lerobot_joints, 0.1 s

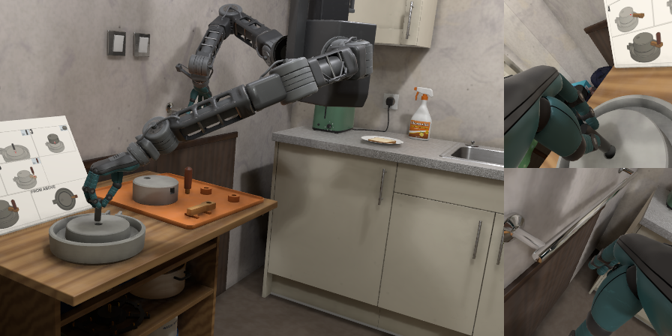R joints -24 116 4 138 -95 94 14, 302 -426 247, 19 -13 -97, -69 -72 -4, 96, tips 15 -12 123, 21 106 124, 4 106 125, -13 107 122. L joints 80 33 -111 57 48 -24 63, 767 287 122, 22 0 -97, -97 0 -22, 6, tips 15 -35 124, 22 -55 125, 3 -57 125, -12 -51 122. Torso joints 510. Base. Camera 941 1542 518, -41 -88 -23, -91 40 7
{"right_j1.pos": -23.9, "right_j2.pos": 116.0, "right_j3.pos": 4.0, "right_j4.pos": 138.0, "right_j5.pos": -95.3, "right_j6.pos": 94.4, "right_j7.pos": 14.2, "right_grip.pos": 100, "right_thumb_x.pos": 14.9, "right_thumb_y.pos": -12.0, "right_thumb_z.pos": 123.1, "right_index_x.pos": 21.1, "right_index_y.pos": 105.6, "right_index_z.pos": 124.2, "right_middle_x.pos": 3.9, "right_middle_y.pos": 106.3, "right_middle_z.pos": 125.3, "right_ring_x.pos": -12.6, "right_ring_y.pos": 106.7, "right_ring_z.pos": 121.6, "left_j1.pos": 79.9, "left_j2.pos": 33.5, "left_j3.pos": -110.6, "left_j4.pos": 57.5, "left_j5.pos": 47.8, "left_j6.pos": -23.8, "left_j7.pos": 62.9, "left_grip.pos": 7, "left_thumb_x.pos": 14.7, "left_thumb_y.pos": -34.6, "left_thumb_z.pos": 123.6, "left_index_x.pos": 21.7, "left_index_y.pos": -54.6, "left_index_z.pos": 124.6, "left_middle_x.pos": 3.5, "left_middle_y.pos": -57.5, "left_middle_z.pos": 125.2, "left_ring_x.pos": -12.4, "left_ring_y.pos": -51.1, "left_ring_z.pos": 121.8, "t1.pos": 510.0, "forward.pos": 0.0, "left.pos": 0.0, "turn_left.pos": 0.0}

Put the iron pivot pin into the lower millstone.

{"right_j1.pos": -23.9, "right_j2.pos": 116.0, "right_j3.pos": 4.0, "right_j4.pos": 138.0, "right_j5.pos": -95.3, "right_j6.pos": 94.4, "right_j7.pos": 14.2, "right_grip.pos": 100, "right_thumb_x.pos": 14.9, "right_thumb_y.pos": -12.0, "right_thumb_z.pos": 123.1, "right_index_x.pos": 21.1, "right_index_y.pos": 105.6, "right_index_z.pos": 124.3, "right_middle_x.pos": 3.9, "right_middle_y.pos": 106.3, "right_middle_z.pos": 125.3, "right_ring_x.pos": -12.6, "right_ring_y.pos": 106.7, "right_ring_z.pos": 121.6, "left_j1.pos": 80.6, "left_j2.pos": 32.5, "left_j3.pos": -111.7, "left_j4.pos": 56.0, "left_j5.pos": 53.4, "left_j6.pos": -23.9, "left_j7.pos": 58.6, "left_grip.pos": 0, "left_thumb_x.pos": 15.9, "left_thumb_y.pos": -48.4, "left_thumb_z.pos": 119.0, "left_index_x.pos": 20.1, "left_index_y.pos": -47.4, "left_index_z.pos": 122.2, "left_middle_x.pos": 4.6, "left_middle_y.pos": -51.0, "left_middle_z.pos": 122.3, "left_ring_x.pos": -12.4, "left_ring_y.pos": -51.5, "left_ring_z.pos": 121.8, "t1.pos": 510.0, "forward.pos": 0.0, "left.pos": 0.0, "turn_left.pos": 0.0}
